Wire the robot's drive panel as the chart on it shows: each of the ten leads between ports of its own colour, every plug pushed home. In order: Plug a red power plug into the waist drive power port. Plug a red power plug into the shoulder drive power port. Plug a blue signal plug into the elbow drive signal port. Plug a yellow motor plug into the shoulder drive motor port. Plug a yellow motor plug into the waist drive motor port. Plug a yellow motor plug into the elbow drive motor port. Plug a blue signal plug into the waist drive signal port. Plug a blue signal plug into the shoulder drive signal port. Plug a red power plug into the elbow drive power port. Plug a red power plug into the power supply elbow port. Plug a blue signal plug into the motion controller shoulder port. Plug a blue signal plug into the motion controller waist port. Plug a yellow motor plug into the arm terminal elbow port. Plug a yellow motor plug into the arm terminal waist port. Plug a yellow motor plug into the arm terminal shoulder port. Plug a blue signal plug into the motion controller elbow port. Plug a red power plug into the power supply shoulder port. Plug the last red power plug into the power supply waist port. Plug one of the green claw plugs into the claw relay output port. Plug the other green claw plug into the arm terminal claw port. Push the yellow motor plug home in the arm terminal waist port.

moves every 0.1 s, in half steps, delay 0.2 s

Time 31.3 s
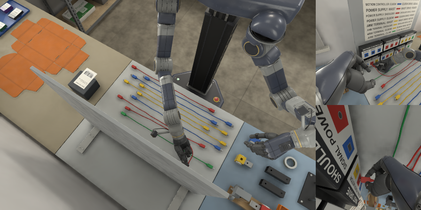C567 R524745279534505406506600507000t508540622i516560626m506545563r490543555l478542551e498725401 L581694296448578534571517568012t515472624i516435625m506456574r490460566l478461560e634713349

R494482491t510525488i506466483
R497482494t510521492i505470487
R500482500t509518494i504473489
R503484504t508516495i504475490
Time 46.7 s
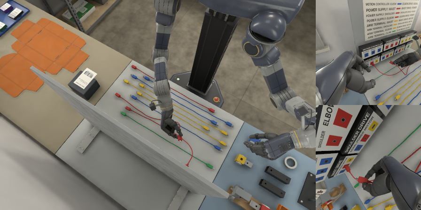C567 R514735311567517428452585476002t515534624i516557626m507545563r490542556l478541551e495736427 L581694296448578534571517568012t515472624i516435625m506456574r490460566l478461560e634713349

R464520513511532459500
R465520510511530461500
R465520509511530461500
R461520497510528464500
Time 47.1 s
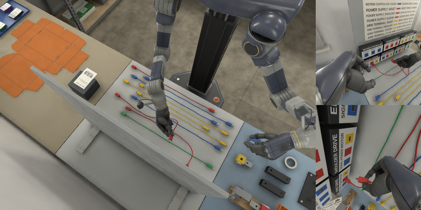C567 R505739313551505414478597492002t515534624i516557626m507545563r490542556l478541551e497737431 L581694296448578534571517568012t515472624i516435625m506456574r490460566l478461560e634713349

R459520485509524470500
R461518475505514481500
R468514467502506491500
R474508472
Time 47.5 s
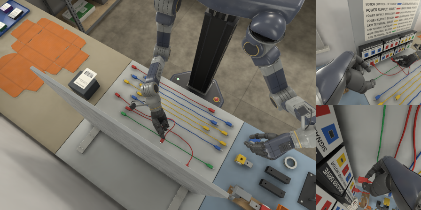C567 R496744309536501407500600501002t515534624i516557626m507545563r490542556l478541551e496737430 L581694296448579534571517568012t515472624i516435625m506456574r490460566l478461560e634713349

R484506481500502500500
R492502491
hold
R498498502
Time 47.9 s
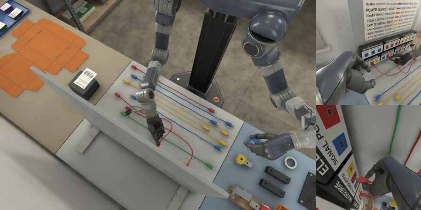C567 R492746304534501406501600501002t515534624i516557626m507545563r490542556l478541551e494736425 L581694296448579534571517568012t515472624i516435625m506456574r490460566l478461560e634713349

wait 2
R498500502500500498500
R498500500499500496500
R496502499499502496500
hold
